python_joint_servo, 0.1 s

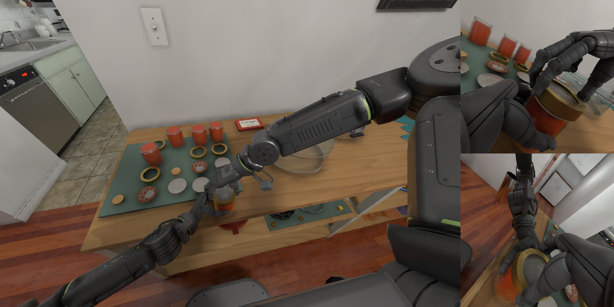R joints 124 36 -137 128 117 -17 -24, 376 -43 861, 1 3 -100, 7 100 3, 68, tips 13 -2 105, 20 77 106, 5 79 105, -8 36 47, -18 35 43. L joints 19 42 -64 129 -13 -30 129, 379 -42 809, 5 -95 -29, -100 -5 0, 63, tips 12 -2 105, 18 -77 105, 3 -78 105, -11 -78 103, -23 -73 92. Torso joints 608. Base. Head -11 45. Camera 133 -16 1281, 69 -13 -71, -19 -98 0
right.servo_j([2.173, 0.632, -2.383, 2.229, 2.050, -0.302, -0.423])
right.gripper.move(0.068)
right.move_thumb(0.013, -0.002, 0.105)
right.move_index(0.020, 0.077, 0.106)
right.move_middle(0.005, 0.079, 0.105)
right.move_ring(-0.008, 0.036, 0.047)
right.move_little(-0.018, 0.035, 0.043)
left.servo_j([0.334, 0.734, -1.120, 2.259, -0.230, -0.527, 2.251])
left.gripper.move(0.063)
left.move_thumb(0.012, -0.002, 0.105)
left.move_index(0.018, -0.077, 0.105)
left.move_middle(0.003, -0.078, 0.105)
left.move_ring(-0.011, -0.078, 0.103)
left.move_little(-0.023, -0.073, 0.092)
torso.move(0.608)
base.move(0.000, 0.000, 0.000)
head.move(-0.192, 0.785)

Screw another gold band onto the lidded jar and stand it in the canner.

right.servo_j([2.309, 0.504, -2.544, 2.274, 1.972, -0.113, -0.183])
right.gripper.move(0.053)
right.move_thumb(0.014, 0.030, 0.105)
right.move_index(0.018, 0.059, 0.105)
right.move_middle(0.005, 0.060, 0.103)
right.move_ring(-0.009, 0.036, 0.047)
left.servo_j([0.294, 0.706, -1.101, 2.273, -0.273, -0.580, 2.255])
left.gripper.move(0.048)
left.move_thumb(0.015, -0.037, 0.099)
left.move_index(0.017, -0.056, 0.104)
left.move_middle(0.004, -0.067, 0.104)
left.move_ring(-0.011, -0.072, 0.103)
left.move_little(-0.024, -0.072, 0.092)
